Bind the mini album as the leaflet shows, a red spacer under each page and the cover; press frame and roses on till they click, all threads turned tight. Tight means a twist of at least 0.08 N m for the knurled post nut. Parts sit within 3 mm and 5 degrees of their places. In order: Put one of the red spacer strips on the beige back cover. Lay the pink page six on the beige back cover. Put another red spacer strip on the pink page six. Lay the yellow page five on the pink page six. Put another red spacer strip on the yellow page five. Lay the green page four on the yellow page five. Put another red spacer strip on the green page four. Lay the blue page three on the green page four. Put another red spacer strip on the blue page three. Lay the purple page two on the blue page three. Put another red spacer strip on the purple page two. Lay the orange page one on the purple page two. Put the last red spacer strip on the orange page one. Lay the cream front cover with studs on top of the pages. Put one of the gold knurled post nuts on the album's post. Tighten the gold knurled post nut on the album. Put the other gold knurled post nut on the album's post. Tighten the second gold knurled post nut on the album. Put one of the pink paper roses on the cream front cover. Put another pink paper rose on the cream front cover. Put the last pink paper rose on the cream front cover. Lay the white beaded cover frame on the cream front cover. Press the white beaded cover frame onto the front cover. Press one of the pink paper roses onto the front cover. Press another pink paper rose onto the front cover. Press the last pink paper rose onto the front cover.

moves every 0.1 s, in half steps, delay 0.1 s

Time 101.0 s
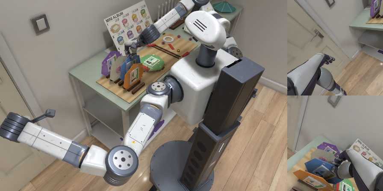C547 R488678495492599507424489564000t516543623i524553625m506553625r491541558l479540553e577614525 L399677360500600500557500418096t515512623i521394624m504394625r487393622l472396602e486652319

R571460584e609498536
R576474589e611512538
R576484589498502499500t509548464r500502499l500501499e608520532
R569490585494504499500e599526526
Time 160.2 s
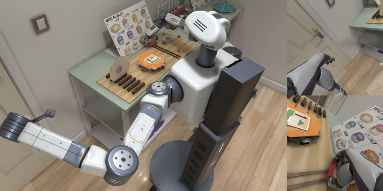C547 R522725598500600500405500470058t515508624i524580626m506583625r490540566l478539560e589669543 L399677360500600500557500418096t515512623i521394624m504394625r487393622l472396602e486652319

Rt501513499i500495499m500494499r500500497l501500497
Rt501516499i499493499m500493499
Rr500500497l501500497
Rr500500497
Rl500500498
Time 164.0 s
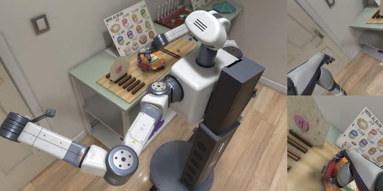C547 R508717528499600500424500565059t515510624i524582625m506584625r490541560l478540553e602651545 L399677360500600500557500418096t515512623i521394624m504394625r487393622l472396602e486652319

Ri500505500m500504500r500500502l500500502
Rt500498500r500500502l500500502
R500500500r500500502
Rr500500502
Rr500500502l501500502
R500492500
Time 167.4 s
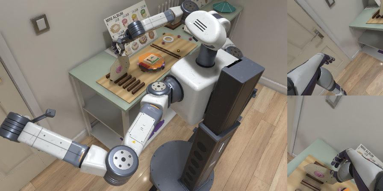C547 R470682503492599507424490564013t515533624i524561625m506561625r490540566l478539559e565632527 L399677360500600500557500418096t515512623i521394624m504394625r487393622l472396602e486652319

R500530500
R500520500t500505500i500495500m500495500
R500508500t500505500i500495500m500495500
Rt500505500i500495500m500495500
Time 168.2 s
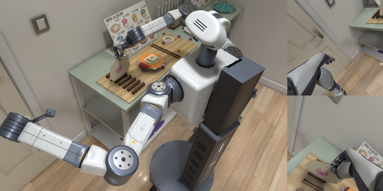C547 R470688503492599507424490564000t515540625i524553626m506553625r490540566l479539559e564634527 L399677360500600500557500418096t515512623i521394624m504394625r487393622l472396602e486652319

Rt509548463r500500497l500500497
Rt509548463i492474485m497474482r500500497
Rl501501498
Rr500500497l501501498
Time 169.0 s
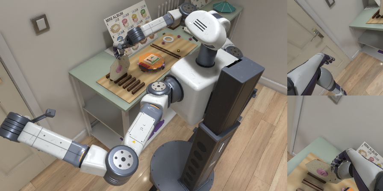C547 R470688503492599507424490564000t515543623i524553625m506553625r490540558l479540553e564634527 L399677360500600500557500418096t515512623i521394624m504394625r487393622l472396602e486652319

R517452519
R529440534
R542436550r500501499l500501499e558470521
R557442569e577476531
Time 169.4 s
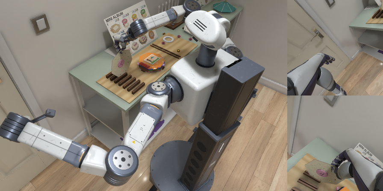C547 R474678508492599507424490564000t515543623i523553625m506553625r490541557l479541551e569631529 L399677360500600500557500418096t515512623i521394624m504394625r487393622l472396602e486652319

R568454579e589486537
R576468589r499502499e595500539
R579480591e596506535
R576488587496504499500e593512530
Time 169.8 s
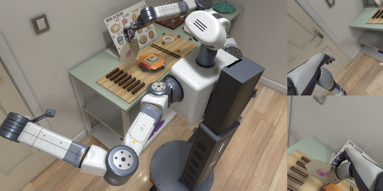C547 R489670526492599507424490564000t515543623i523553625m506553625r490543556l478542551e590628538 L399677360500600500557500418096t515512623i521394624m504394625r487393622l472396602e485652319

R567492575491508498500e579514523
R555498559483512498500e561516516
R544502547477518497500
R535506535470522497500
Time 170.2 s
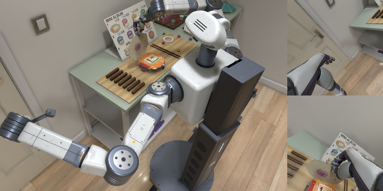C547 R500669537493600499428495569000t515543623i523553625m506553625r490543556l478542551e601630541 L399677360500600500557500418096t515512623i521394624m504394625r487393622l472396602e485652319

R529508528469524497500
R528510522467526498500
R525512521467528498500
R524514517466526496500
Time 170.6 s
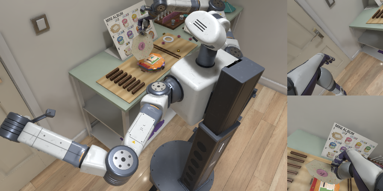C547 R506670542493598479440513579000t515543623i523553625m506553625r490543556l478542551e606634542 L399677360500600500557500418096t515512623i521394624m504394625r487393622l472396602e485652319

R522514515466526496500
R524516515467526498500
R524520515467526498500
R527524518467526498500e522518505
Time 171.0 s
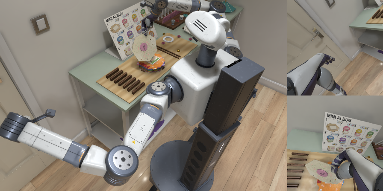C547 R510673544489591459455532583000t515543623i523553625m506553625r490543556l478542551e608637543 L399677360500600500557500418096t515512623i521394624m504394625r487393622l472396602e486652319

R527528520466526496500
R527530520466526496500
R527532518467526498500
R528534516467526498500
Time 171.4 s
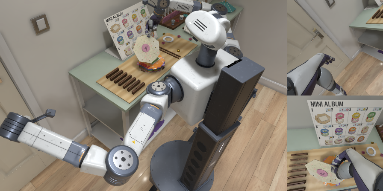C547 R515678547483579442471552580000t515543623i523553625m506553625r490543556l478542551e612641545 L399677360500600500557500418096t515512623i521394624m504394625r487393622l472396602e486652319

R528536516467526498500
R526538516467524498500
R526540514467524498500
R526542514466526496500
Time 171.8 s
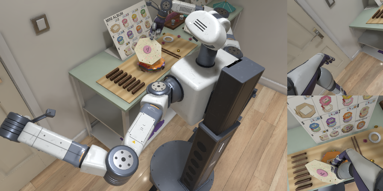C547 R520686550471563428487572568000t515543623i523553625m506553625r490543556l478542551e618649546 L399677360500600500557500418096t515512623i521394624m504394625r487393622l472396602e486652319

R526544514466526496500
R528546514467526498500
R528546516467526498500e528530498
R528546516467526498500e524528498
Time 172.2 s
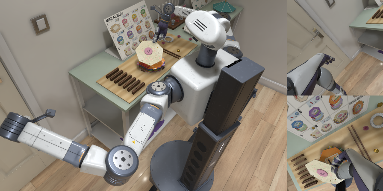C547 R525693552460549422498584554000t515543623i523553625m506553625r490543556l478542551e622654546 L399677360500600500557500418096t515512623i521394624m504394625r487393622l472396602e486652319

R528546516467526498500e524526498
R528548514467526498500
R530548514467526498500
R526542513470522497500
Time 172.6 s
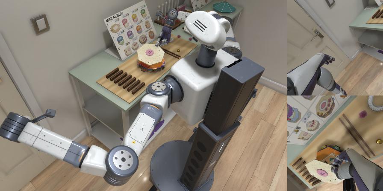C547 R530701555447532421507594533000t515543623i523553625m506553625r490543556l478542551e627660545 L399677360500600500557500418096t515512623i521394624m504394625r487393622l472396602e486653319

R523536511475520498500t509547465m497473481
R516526509481514498500
R509516504487510499500
R502506501
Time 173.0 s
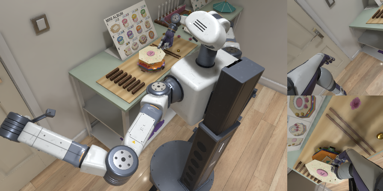C547 R533707557438520424512598517000t515543623i523553625m506553625r490543556l478542551e630665544 L399677360500600500557500418096t515512623i521394624m504394625r487393622l472396602e485653319

hold
hold
R500504500504500499500
R500508500505500497500
R500510498507500496500
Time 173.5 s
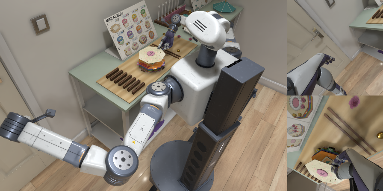C547 R533708557437520425512598516000t515543623i523553625m506553625r490543556l478542551e631666544 L399677360500600500557500418096t515512623i521394624m504394625r487393622l472396602e485653319

R500510498509500494500
R500514498
R500516500
R500516500
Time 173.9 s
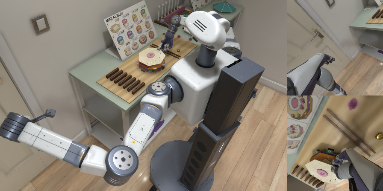C547 R533711557438526426516597521000t515543623i523553625m506553625r490543556l478542551e631666544 L399677360500600500557500418096t515512623i521394624m504394625r487393622l472396602e485653319

R500510502
R500508500
R500508498
R500506500
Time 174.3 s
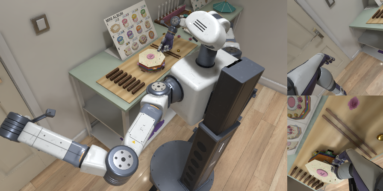C547 R533713557438526426516597521000t515543623i523553625m506553625r490543556l478542551e630666544 L399677360500600500557500418096t515512623i521394624m504394625r487393622l472396602e485653319

hold
R500494500503500497500
R500486498507500494500
R497480497511500493500
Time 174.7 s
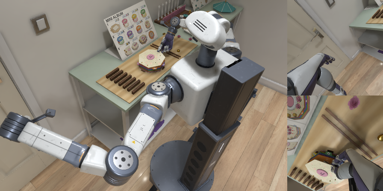C547 R533714557438527426516596521000t515543623i523553625m506553625r490543556l478542551e630666544 L399677360500600500557500418096t515512623i521394624m504394625r487393622l472396602e485653319

R498480499510500491500
hold
R500496500
hold
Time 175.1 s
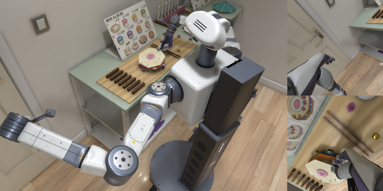C547 R533710557440534428521594527000t515543623i523553625m506553625r490543556l478542551e630663544 L399677360500600500557500418096t515512623i521394624m504394625r487393622l472396602e485653319

Rt508546465
hold
Rt503527487i497486494m499485492
R500498500t501500500i500500501m500499500
Rt500498500i500502500m501502500
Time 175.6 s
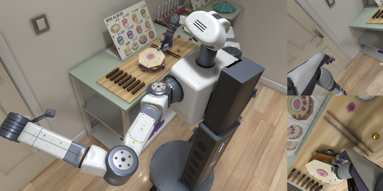C547 R533710557440534428521594527000t514542624i524553625m505553625r490543556l478542551e630663544 L399677360500600500557500418096t515512623i521394624m504394625r487393622l472396602e485653319

Rt500497499i500504499m501504499
Rt500491499i501510499m500509499r500499502l500499501
Rt500490500i500511500m500509500r501496503l501497503
Rt500493501i499506501m500506501r500499505l501498506
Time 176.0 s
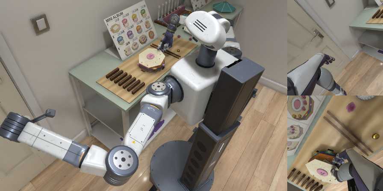C547 R533710557440534428521594527015t515533623i524563625m506562625r490541557l478541552e630663544 L399677360500600500557500418096t515512623i521394624m504394625r487393622l472396602e485653319

Rt500498501i499500501r500499504l500499503
Rr500501505l500500502
Rm500499500l500500502
R500500500501500498500m500498500r500500503
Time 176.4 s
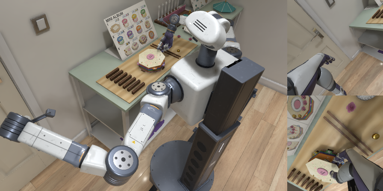C547 R533710557440534428521594527018t515531624i523563626m506564625r490541563l478540556e630663544 L399677360500600500557500418096t515512623i521394624m504394625r487393622l472396602e485653319

R500502498505500495500l500500502
R498502499512500491500r500499502l500500502
R497504497521500483500
R495504495526500478500l501500501e485470506
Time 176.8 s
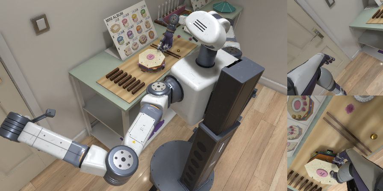C547 R533711557441540430525591532017t515531624i523563626m506563626r490540565l478540558e630662544 L399677360500600500557500418096t515512623i521394624m504394625r487393622l472396602e485653319

R494506493529500473500
R497506497531500472500l501499501
R500508500529500475500
R506506507524500480500
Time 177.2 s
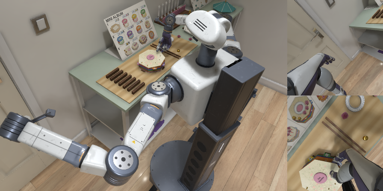C547 R533713556450563440540578549017t515531624i523563626m506562626r490540566l479539560e626657545 L399677360500600500557500418096t515512623i521394624m504394625r487393622l472396602e486652319

R511502514517500486500
R517496519513500487500
R518486523514500489500
R518474523517500486500e493466497
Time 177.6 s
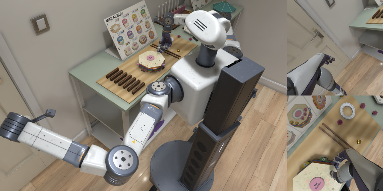C547 R535713559457574448547567557017t515531624i523563626m506562626r490540566l479539560e624653545 L399677360500600500557500418096t515512623i521394624m504394625r487393622l472396602e486652319

R517462521523500482500e491458496
R514458517522500480500e487462497
R509466510517500486500
R505482505508500492500
